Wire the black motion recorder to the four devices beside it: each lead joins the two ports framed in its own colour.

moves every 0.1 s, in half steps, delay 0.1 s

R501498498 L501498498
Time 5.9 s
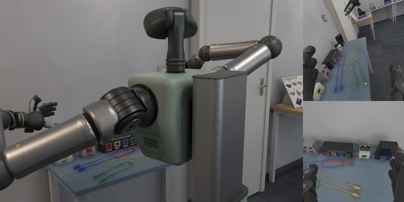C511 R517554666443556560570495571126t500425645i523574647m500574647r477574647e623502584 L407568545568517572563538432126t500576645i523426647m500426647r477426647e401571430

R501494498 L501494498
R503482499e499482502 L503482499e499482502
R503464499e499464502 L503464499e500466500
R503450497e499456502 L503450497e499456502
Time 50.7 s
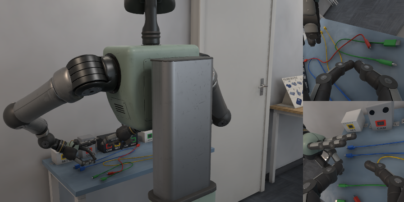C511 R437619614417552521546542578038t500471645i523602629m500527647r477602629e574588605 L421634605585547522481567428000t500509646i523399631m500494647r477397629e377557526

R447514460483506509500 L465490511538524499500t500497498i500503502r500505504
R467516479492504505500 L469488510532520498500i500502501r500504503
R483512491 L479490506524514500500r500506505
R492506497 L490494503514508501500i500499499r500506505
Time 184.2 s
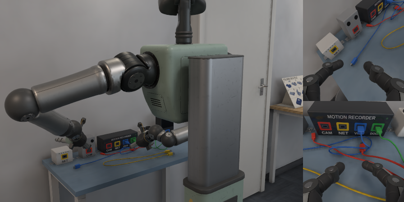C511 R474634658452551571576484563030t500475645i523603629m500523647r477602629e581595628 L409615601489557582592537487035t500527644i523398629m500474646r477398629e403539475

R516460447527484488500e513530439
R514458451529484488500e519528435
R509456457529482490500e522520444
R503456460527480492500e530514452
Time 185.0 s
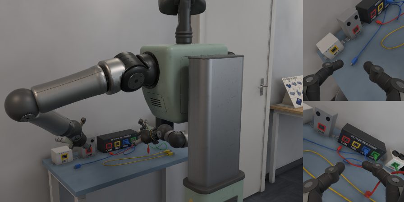C511 R475616639436530571551448569030t500475645i523603629m500523647r477602629e593601609 L409615601489557582592537487035t500527644i523398629m500474646r477398629e403539475

R483452485522474498500
R483458489520476498500
R485464491518480497500
R490474493512486499500
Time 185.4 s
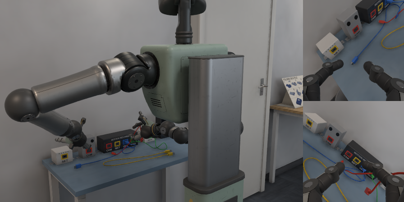C511 R471606636424521562537436567030t500475645i523603629m500523647r477602629e596597616 L409615601489557582592537487035t500527644i523398629m500474646r477398629e403539475

R496484498508492499500
R500494498504496500500
hold
R502498500r500501499
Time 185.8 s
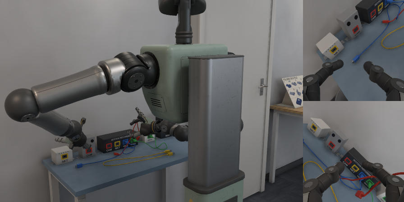C511 R469603635421518558533433566030t500475645i523603629m500523647r477602629e597596618 L409615601489557582592537487035t500527644i523398629m500474646r477398629e403539475

Rr500501500
hold
hold
R504498500
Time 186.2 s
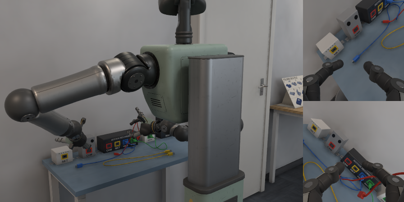C511 R469603635421518558533433566030t500475645i523603629m500523647r477602629e596596618 L409615601489557582592537487035t500527644i523398629m500474646r477398629e403539475

hold
Rr500502498
R504500500
hold
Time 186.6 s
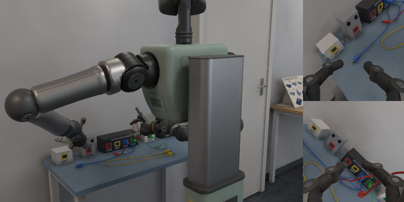C511 R470603635421518558533433566030t500475645i523603629m500523647r477601631e597596618 L409615601489557582592537487035t500527644i523398629m500474646r477398629e403539475

hold
R502494496500498500500
R500488494502494500500
R501480490504486500500
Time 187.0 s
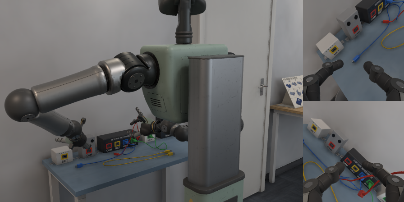C511 R470603635420518557533433566030t500475645i523603629m500523647r477601631e597596619 L409615601489557582592537487035t500527644i523398629m500474646r477398629e403539475

R501472486506480500500r500503497
R501464484506474502500r500504496e526460554
R500458480508470503500e527450564
R500456480508468503500
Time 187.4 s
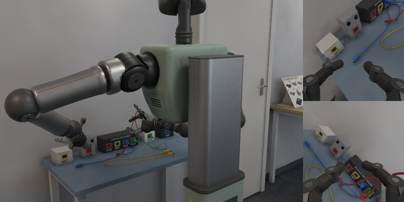C511 R469596632412515545523430568030t500475645i523603629m500523647r477601631e603588629 L409615601489557582592537487035t500527644i523398629m500474646r477398629e403539475

R502458478508468503500
R506458478506468502500r500504496
R506458478506466502500r500505495
R507458481504466502500r500505494
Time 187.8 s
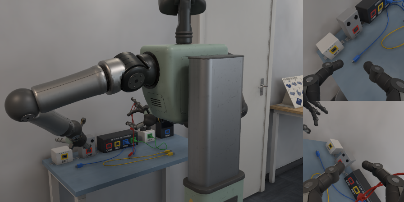C511 R469587627404512524508427568030t500475645i523603629m500523647r477601631e609575641 L409615601489557582592537487035t500527644i523398629m500474646r477398629e403539475

R509460481504466502500r500506494
R512462479502466502500r500506494
R514462479500466504500r500506494
R513462481500466504500r500504495
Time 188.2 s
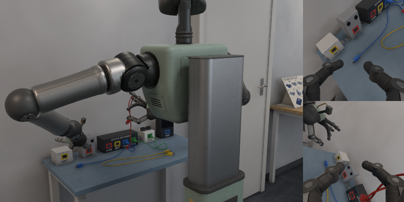C511 R470579622401510499492425566030t500475645i523603629m500523647r477604628e614562649 L409615601489557582592537487035t500527644i523398629m500474646r477398629e403539475

R513464483502466502500
R513464483500466502500r500502496
R515466485500468502500r500501497
R515472487500472502500r500502496
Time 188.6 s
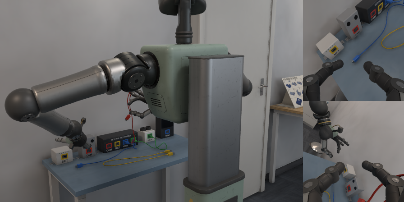C511 R473572618404508475477425562030t500475645i523603629m500523647r477603629e616552653 L409615601489557582592537487035t500527644i523398629m500474646r477398629e403539475

R511476489500476502500r500503495
R507482492502482502500r500505493
R504488496502490502500r500506491
R504494496500496502500r500507490
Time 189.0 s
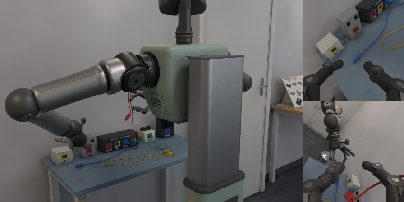C511 R475567616409508460469425558030t500475645i523603629m500523647r477602629e616549654 L409615601489557582592537487035t500527644i523398629m500474646r477398629e403539475

Rr500507490
R502498498r500507490
Rr500506490
Rr500506491
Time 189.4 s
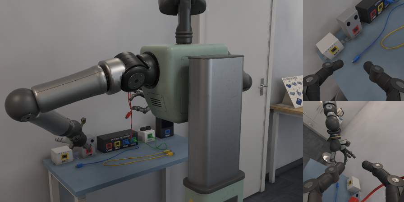C511 R475567615409507459469425558030t500475645i523603629m500523647r477607625e616549654 L409615601489557582592537487035t500527644i523398629m500474646r477398629e403539475

Rr500505492
R500498498r500504492
Rr500504493
Rr500503494
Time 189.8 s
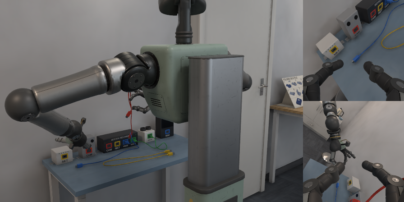C511 R475567615409507459469425558030t500475645i523603629m500523647r477609623e616549654 L409615601489557582592537487035t500527644i523398629m500474646r477398629e403539475

Rr500503494
Rr500503494
Rr500502495
Rr500502495
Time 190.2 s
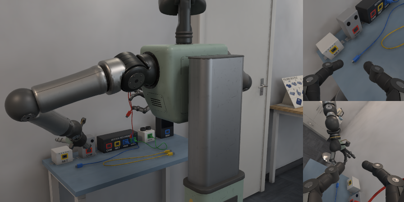C511 R475567615409507459469425558030t500475645i523603629m500523647r477609623e616549654 L409615601489557582592537487035t500527644i523398629m500474646r477398629e403539475

Rr500502495
Rr500502495
Rr500503494
Rr500503494
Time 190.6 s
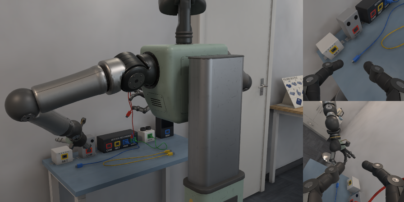C511 R475567615409507459469425558030t500475645i523603629m500523647r477608624e616549654 L409615601489557582592537487035t500527644i523398629m500474646r477398629e403539475

Rr500503494
Rr500503494
Rr500503494
Rr500503494
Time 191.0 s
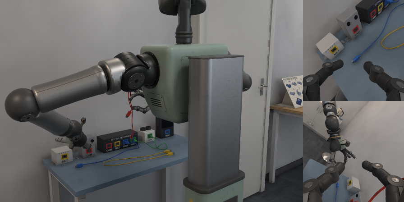C511 R475567615409507459469425558030t500475645i523603629m500523647r477608624e616549654 L409615601489557582592537487035t500527644i523398629m500474646r477398629e403539475

Rr500503494
Rr500503494
Rr500503494
Rr500503494
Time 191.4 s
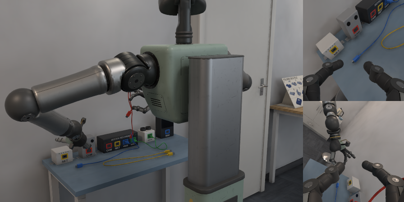C511 R475567615409507459469425558030t500475645i523603629m500523647r477608624e616549654 L409615601489557582592537487035t500527644i523398629m500474646r477398629e403539475

Rr500503494
R502498498r500503494
R506494498500498500500r500503494
R512486501498496498500r500503494
R522476504496494498500r500503494
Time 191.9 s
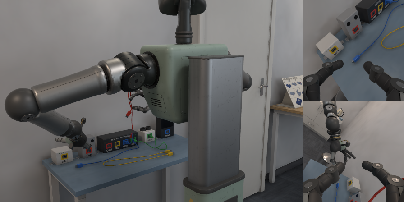C511 R476566615409507458467425558030t500475645i523603629m500523647r477608624e617548654 L409615601489557582592537487035t500527644i523398629m500474646r477398629e403539475

R530466506494492498500r500503494
R537458511492488497500r500503494
R543450513492486495500r500503494
R545446513492486495500r500503494
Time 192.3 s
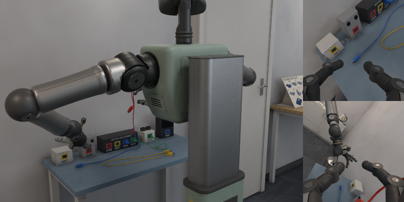C511 R483557618413507451461430559030t500475645i523603629m500523647r477608624e623539653 L409615601489557582592537487035t500527644i523398629m500474646r477398629e403539475

R543446513490486495500r500503494
R543448513490484495500r500503494
R543448515492486497500r500503494
R537454513492488497500r500503494
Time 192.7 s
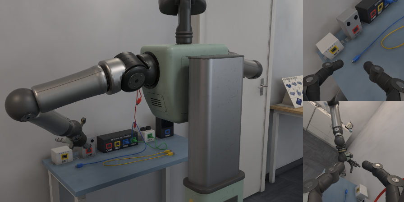C511 R493546621419507441452435559030t500475645i523603629m500523647r477608624e629531650 L409615601489557582592537487035t500527644i523398629m500474646r477398629e403539475

R529464508494490498500r500503494
R519474507496492498500r500503494
R514484505r500503494
Rr500503494
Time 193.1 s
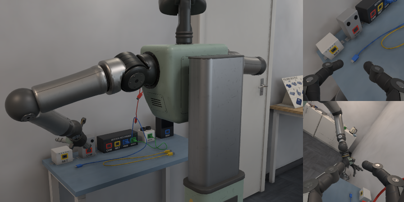C511 R497540623423506437447439559030t500475645i523603629m500523647r477608624e631527649 L409615601489557582592537487035t500527644i523398629m500474646r477398629e403539475

Rr500503494
Rr500503494
Rr500503494
Rr500503494
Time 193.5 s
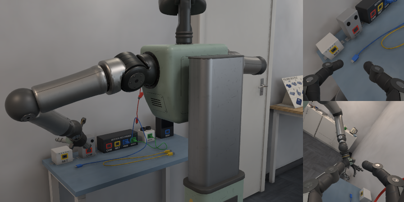C511 R497540623423506437447439559030t500475645i523603629m500523647r477608624e632527648 L409615601489557582592537487035t500527644i523398629m500474646r477398629e403539475

Rr500503494
Rr500503494
Rr500503494
Rr500503494
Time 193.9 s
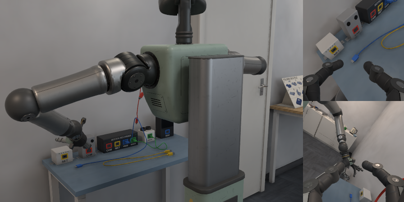C511 R497540623423506437447439559030t500475645i523603629m500523647r477608624e632527649 L409615601489557582592537487035t500527644i523398629m500474646r477398629e403539475

Rr500503493
Rr500503493
Rr500503493
Rr500503493
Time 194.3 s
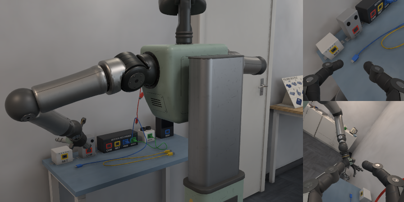C511 R497540623423506437447438559030t500475645i523603629m500523647r477608624e632527649 L409615601489557582592537487035t500527644i523398629m500474646r477398629e403539475

Rr500503494
Rr500503494
Rr500503494
Rr500503494
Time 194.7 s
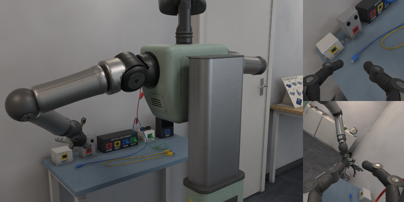C511 R497540623423506437447438559030t500475645i523603629m500523647r477608624e632527649 L409615601489557582592537487035t500527644i523398629m500474646r477398629e403539475

Rr500503494
R506498500r500503494
R510498505r500503494
R519500515r500503494
R528500524r500503494
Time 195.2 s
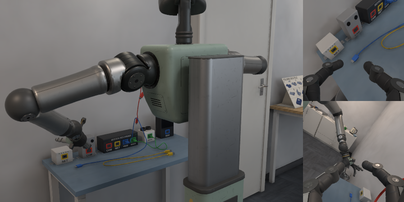C511 R499540624423506437447438559030t500475645i523603629m500523647r477608624e633526647 L409615601489557582592537487035t500527644i523398629m500474646r477398629e403539475

R538500531500500502500r500503494
R543502537r500503494
R545502540r500503494
R545502540r500503494
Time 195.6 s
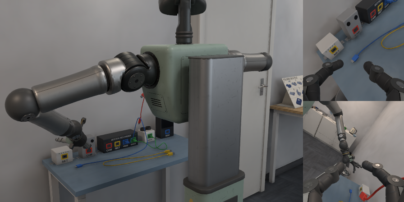C511 R508541632423505437448438559030t500475645i523603629m500523647r477608624e638521643 L410615601489557582592537487035t500527644i523398629m500474646r477398629e403539475

R545502542r500503494
R545502540r500503494
R547502540r500503494
R545502540r500503494
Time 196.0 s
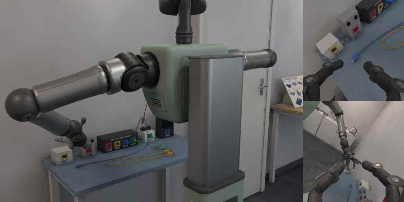C511 R518542642423505437448438559030t500475645i523603629m500523647r477608624e641516639 L409615601489557582592537487035t500527644i523398629m500474646r477398629e403539475

R545504542r500503494
R545504540r500503494
R539502535r500503494
R532500528r500503494
